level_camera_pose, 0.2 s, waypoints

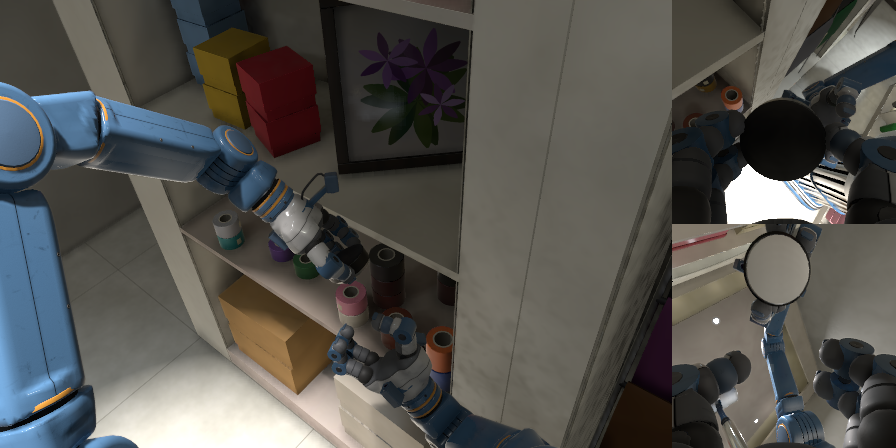R -31 643 492, -58 -73 36, -74 66 14, 49, tips 0 -37 108, 15 35 110, -15 35 110. L -53 581 581, 66 72 -21, 4 -31 -95, 58, tips 0 41 115, 16 -39 117, -16 -39 117. Camera 647, -7 66 75, 99 10 0
R492661373442427536426566514049t500500500i500500500m500500500 L487645395566572479504469405058t500500500i500500500m500500500

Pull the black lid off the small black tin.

R488660377448423536420559511049 L481645389569566471492467406043t500481495i496517495m504517496
